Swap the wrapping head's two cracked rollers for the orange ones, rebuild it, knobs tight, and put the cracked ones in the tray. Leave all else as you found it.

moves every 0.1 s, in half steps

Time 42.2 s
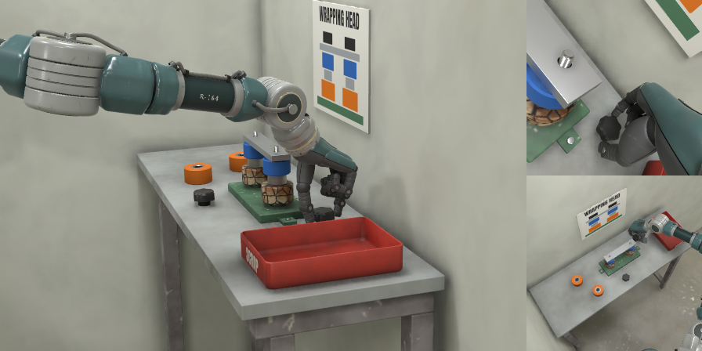C515 R522609589500600500579500561028t515517624i515576626m507544567r490542557l478541552e434542532

Rm500500506r500499504l501499504
R498496501m499500506r500499507l501498504
Rr500499505l501498503
Rl501499503
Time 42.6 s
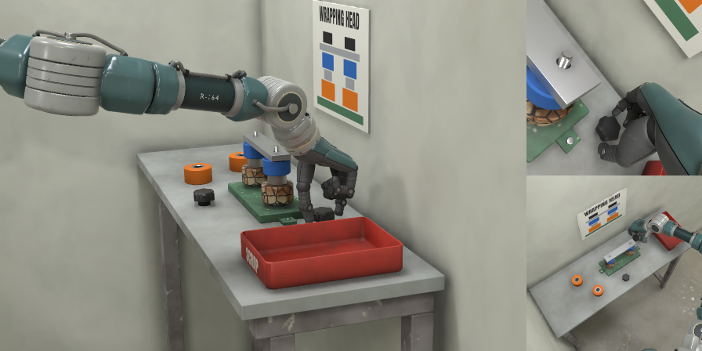C515 R522609589500600500579500561029t515516624i515578626m506544573r490540565l479538557e434542532

Rm500500501r500500502
Ri500499499r500500501
R496488501l500501501
R496472501
R496460501
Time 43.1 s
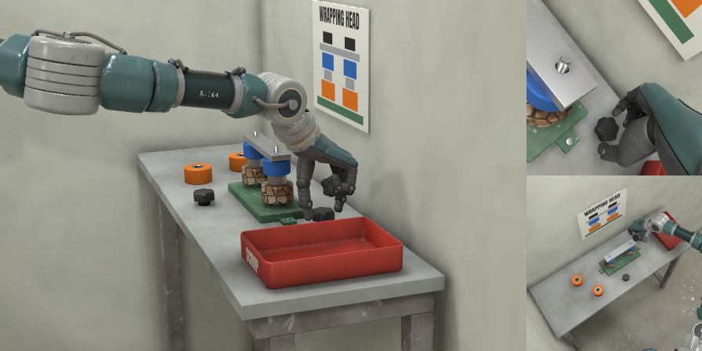C515 R522606589500600500579500561029t515516624i515577625m506543574r490540566l479539559e434542532

R496458501
R498470501
R498486501
hold
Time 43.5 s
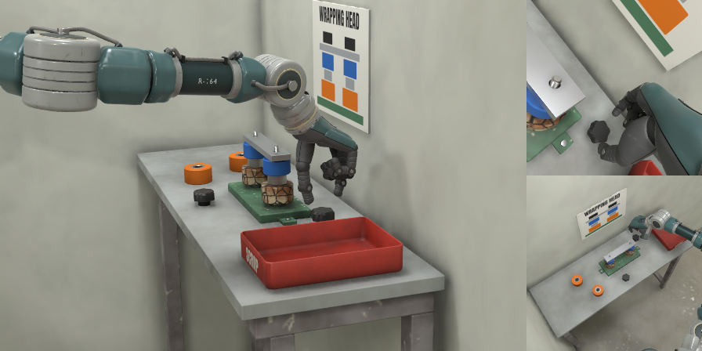C515 R522600589500600500579500561029t515516624i515577625m506543574r490540566l479539559e433541531

hold
Rt500499500i500502501m500500501
Rt499493501i502509502m500501512
Rt499483501i504519501m499514535
Rt500476500i506520500m499537547
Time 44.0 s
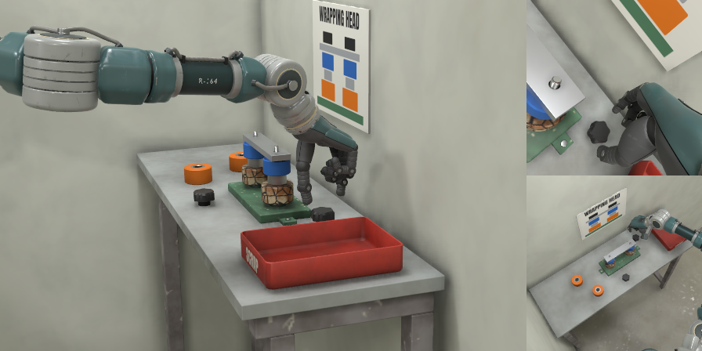C515 R522600589500600500579500561042t515509625i517587627m506544589r490540566l479539559e433541531

Rt501479498i506518498m501557537
Ri505511498m501543518
Rm501528502
Rt500498499m500512499
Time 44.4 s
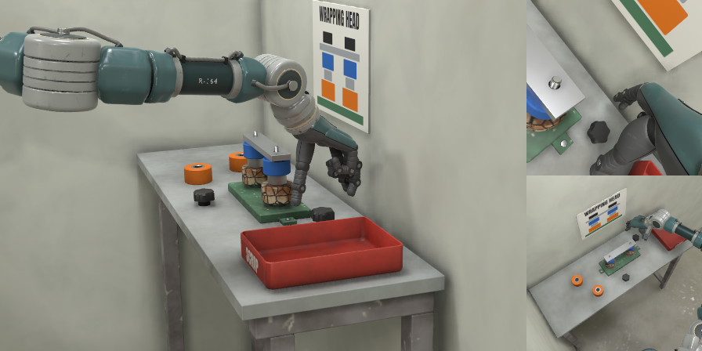C515 R522600589500600500579500561096t515489623i523604625m506599626r490540566l479539559e433541531

hold
R495482504500504500500t500505501i500495500m500494499
R492452507500510500500t499511502i500489501m500488500
R483426518502514499500t499516501i500490500m500488500
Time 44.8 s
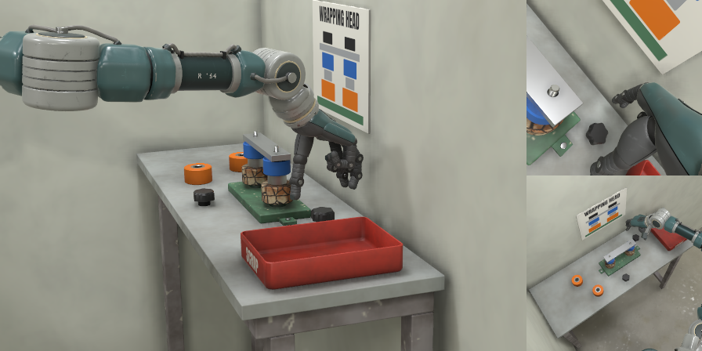C515 R522596590500600500581500559090t515493624i523598627m506599625r490540566l479539559e433540531

R471418535501518497500t500514500m500488500
R458426552499520498500t500510500i500494499m500488500
R447444568499520498500t500506500i500490500m500488500
R438464579502520499500t500507500i500489500m500495500
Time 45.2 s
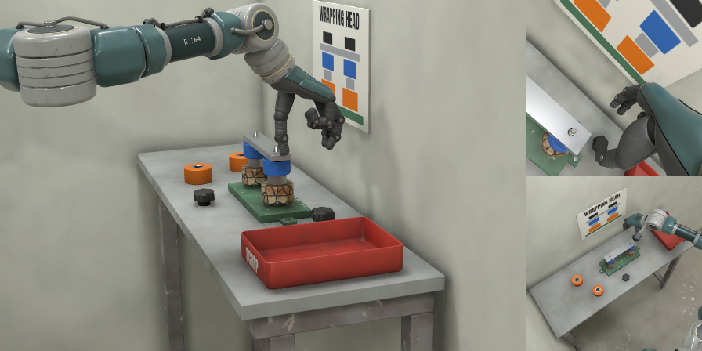C515 R514581600502600500588498547063t515508624i523587626m506584625r490540566l479539559e432538530

R435482584502522499500t500504500i500496500m500496500
R438500579500520500500t500504500i500496500e523502524
R443512571499518498500t500501500i500499500e524502528
R458522552501514497500t500508499i500495499m500496499r500500499l500500499
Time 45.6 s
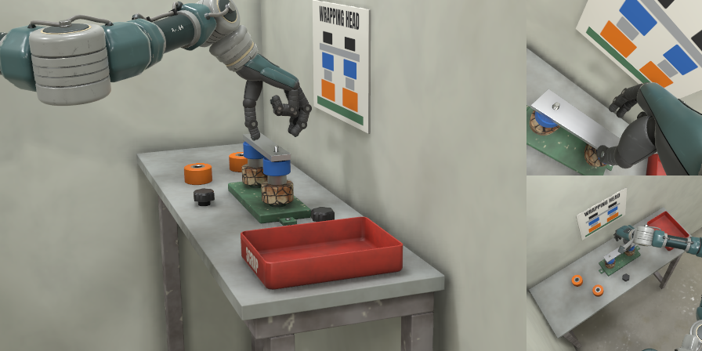C515 R501580617503600501594497533053t515513624i523581626m506580625r490540566l479539559e436539535

R477536526t500501500i500499500m500499500r500500501l500500501
R492534507501502502500t500508499i500495499m500496499r500500499l500500499
Rt500498500i500501500m500502500r500500501l500500501
hold
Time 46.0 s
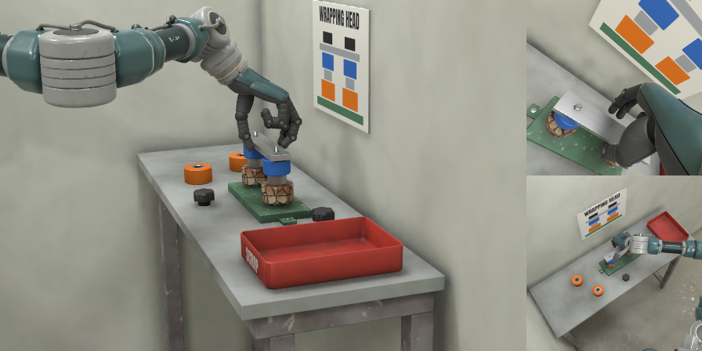C515 R499586620503600501595497530044t515518624i523577625m506577625r490540566l478539559e438540536

R496498501
hold
Rt500505500i500495500m500496500
R498500501
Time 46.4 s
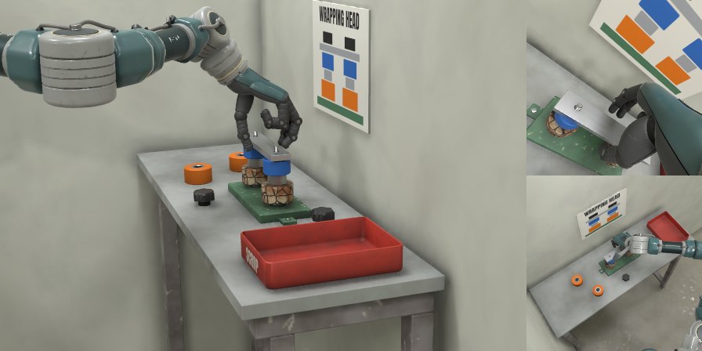C515 R499586620503600501595497530045t515517624i523577625m506578625r490540567l478539560e438540536

hold
R496500501t500504500i500496500m500496500
Ri500496500m501496500
Rt500503500i500496500
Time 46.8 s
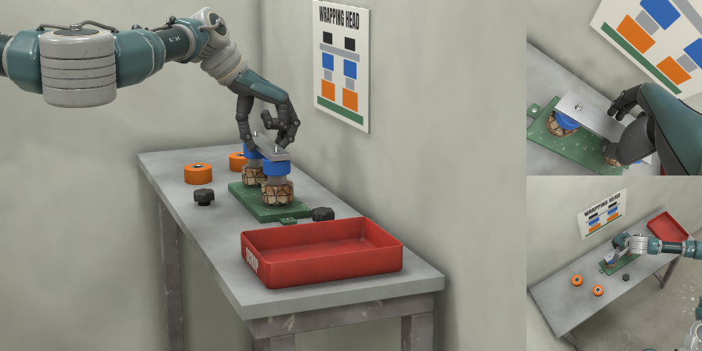C515 R499586620503600501595497530036t515521624i523572625m506573625r490540567l478539560e438540536

Rt500503500i500496500m500496500
Rt500503500i500496500m500496500
Rt500500501i500496500
Rt500499500i500501500m500496500
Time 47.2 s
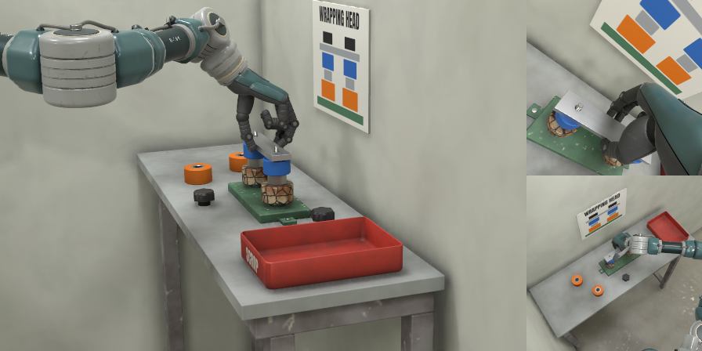C515 R499586620503600501595497530032t515522625i523568625m507569625r490540567l478539560e438540536

Rt500505499i500499500m500499500r500500499
Rt501514497i500496499m500497499r500500497l501500498
Rt502521495i499491498m499494498
Ri499490498m499492497r500500497l501501497
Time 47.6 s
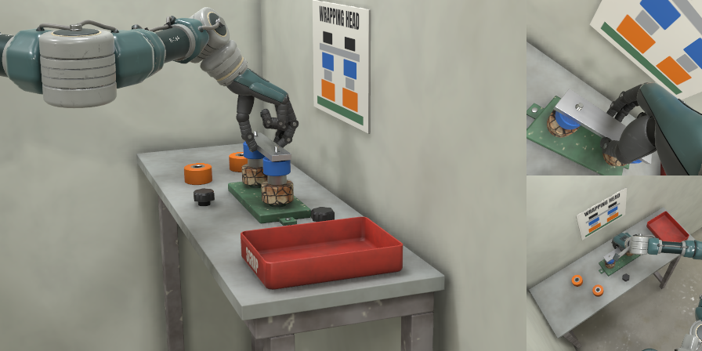C515 R498587620503600501595497530029t515525624i524569625m506569625r490540564l479539558e438540536

Rt502520495i499489497m499490497r500500497
Rr500500497l501500497
Rr500500497l500500498
R498492501m500491497r500500497l500500498
R498478501l500500498
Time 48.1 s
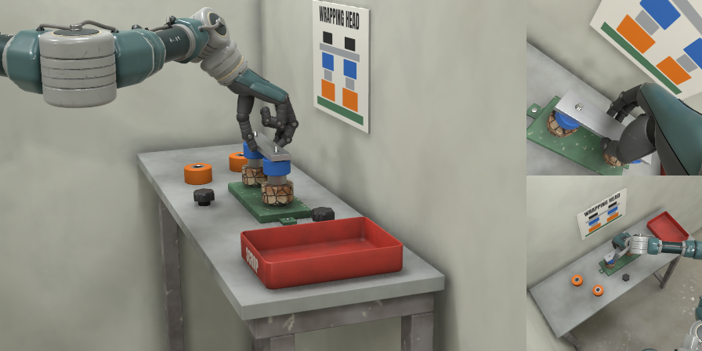C515 R499586620503600501595497530029t515524624i524568625m506568625r490540560l479540555e438540536

R496462499r500501497l500501498
R495450497
R483454480
R468468454r500501498l500501498
